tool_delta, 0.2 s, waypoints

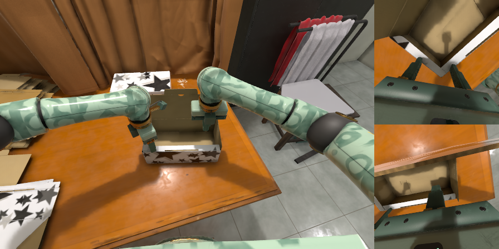R 69 495 365, 0 100 3, 100 0 4, 0. L -143 533 327, 0 100 1, 51 1 -86, 70. Base. Head -3 53. Camera 643, 0 80 61, 100 0 0

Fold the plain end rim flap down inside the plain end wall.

R480548504499498500500 L500500502499500500500 B500500500
